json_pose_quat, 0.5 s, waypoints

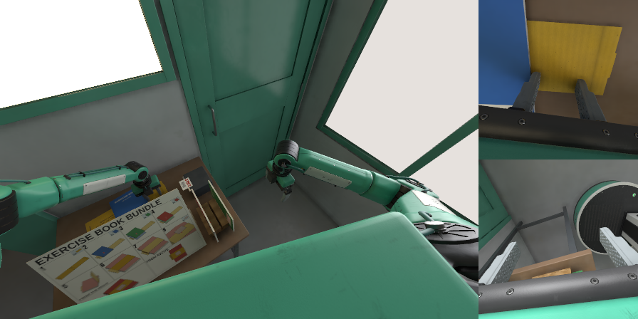R 429 -254 179, 0 0 -100, -98 -17 0, 110. L 621 304 15, -1 3 -100, 32 -95 -4, 48. Base. Head -15 50. Camera 129 -20 787, 61 -16 -77, -25 -97 0
{"right": {"position": [0.429, -0.254, 0.179], "rotation": [0.002, 0.766, -0.643, -0.001], "gripper": 0.110}, "left": {"position": [0.621, 0.304, 0.015], "rotation": [0.018, -0.987, -0.161, 0.002], "gripper": 0.048}, "base": [0.000, 0.000, 0.000], "head": [-0.253, 0.881]}

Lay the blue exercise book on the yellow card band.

{"right": {"position": [0.430, -0.254, 0.179], "rotation": [0.004, 0.766, -0.643, -0.001]}, "left": {"position": [0.614, 0.322, 0.011], "rotation": [0.022, -0.987, -0.161, 0.003], "gripper": 0.085}, "base": [0.001, 0.000, 0.000]}
